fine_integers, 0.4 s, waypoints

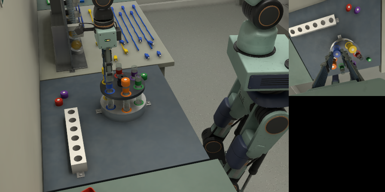R 562 89 189, 0 0 -100, 23 -97 0, 29. Camera 463 1125 853, -2 -80 -59, -100 3 -1
56183,8878,18885,-31198,-3612,47,2916

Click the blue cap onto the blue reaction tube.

56186,8878,18258,-31183,-3604,32,0
